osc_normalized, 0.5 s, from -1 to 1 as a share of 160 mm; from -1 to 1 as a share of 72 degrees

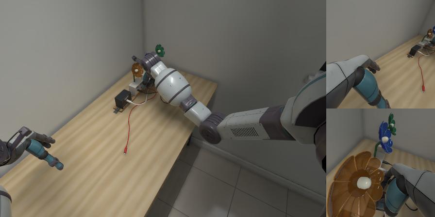R 802 -483 46, 25 27 -93, -7 -95 -30, 0, tips 25 44 133, 29 69 136, 9 56 78. L 803 132 181, -33 -33 -88, -90 38 20, 119, tips 22 14 152, 30 -130 154, 6 -130 154. Base. Camera 309 264 795, 31 -62 -72, -88 -48 4

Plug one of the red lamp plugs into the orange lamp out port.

[0.021, 0.005, -0.002, 0.000, 0.001, 0.003, 1.00, 0.005, 0.029, -0.023, 0.006, -0.036, -0.030, 0.000, 0.000, 0.000, 0.000, 0.000, 0.000, 0.000, 0.000, 0.000, -1.00, 0.000, 0.000, 0.000, 0.000, 0.000, 0.000, 0.000, 0.000, 0.000, 0.000, 0.000, 0.000]
